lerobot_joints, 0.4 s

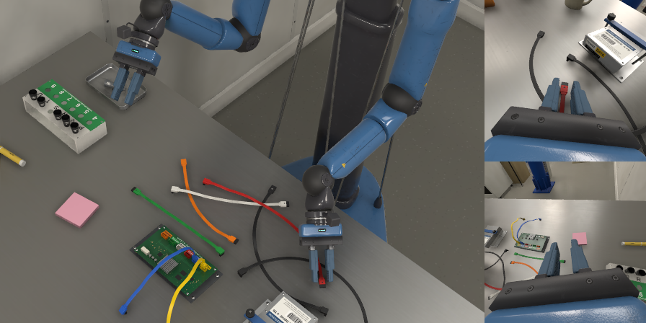R joints 23 5 130 27 -85 157, 553 -311 270, 81 14 -57, 17 -98 0, 25. L joints -11 -1 89 -48 -55 -116, 566 259 18, 66 49 -58, 60 -80 0, 25. Torso joints 747. Camera 1510 569 1589, -55 -32 -77, -54 84 4
{"right_j1.pos": 23.4, "right_j2.pos": 4.6, "right_j3.pos": 129.7, "right_j4.pos": 27.0, "right_j5.pos": -84.7, "right_j6.pos": 156.6, "right_grip.pos": 26, "left_j1.pos": -11.0, "left_j2.pos": -1.1, "left_j3.pos": 88.7, "left_j4.pos": -47.5, "left_j5.pos": -54.9, "left_j6.pos": -115.8, "left_grip.pos": 26, "t1.pos": 747.1}

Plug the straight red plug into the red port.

{"right_j1.pos": 23.4, "right_j2.pos": 4.6, "right_j3.pos": 129.7, "right_j4.pos": 27.0, "right_j5.pos": -84.7, "right_j6.pos": 156.6, "right_grip.pos": 26, "left_j1.pos": -10.9, "left_j2.pos": -1.1, "left_j3.pos": 88.6, "left_j4.pos": -47.5, "left_j5.pos": -54.9, "left_j6.pos": -115.8, "left_grip.pos": 0, "t1.pos": 747.1}
